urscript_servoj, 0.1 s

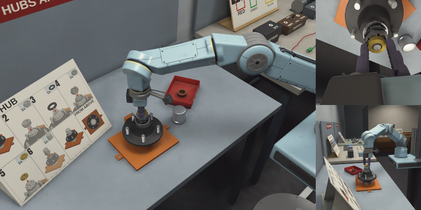R joints -48 62 6 43 -33 90 -22, 512 531 1029, 1 0 -100, 74 -67 1, 30. Torso joints 593. Base. Camera -83 948 1755, 56 -46 -69, -64 -77 0
servoj([-0.8312, 1.0767, 0.1130, 0.7460, -0.5774, 1.5780, -0.3890])
rq_move(149)
set_torso([0.593])
set_base([0.000, 0.000, 0.0000])

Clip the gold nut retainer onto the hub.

servoj([-0.8286, 1.0845, 0.1149, 0.7399, -0.5752, 1.5874, -0.3976])
rq_move(255)
set_torso([0.592])
